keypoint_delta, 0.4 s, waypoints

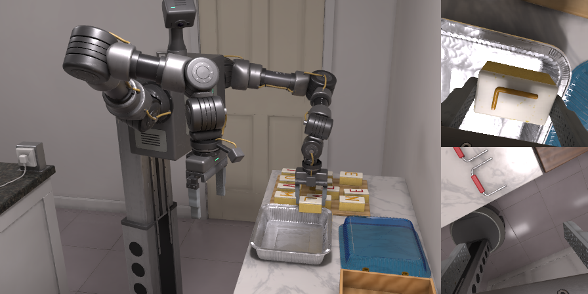R -43 513 1015, 0 100 0, -45 0 -89, 110. L 298 822 1603, 0 100 0, 98 0 -22, 81. Base. Camera 932, -1 35 94, 100 3 0

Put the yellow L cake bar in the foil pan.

R500499501 L498500497494501500503500499 B500500500
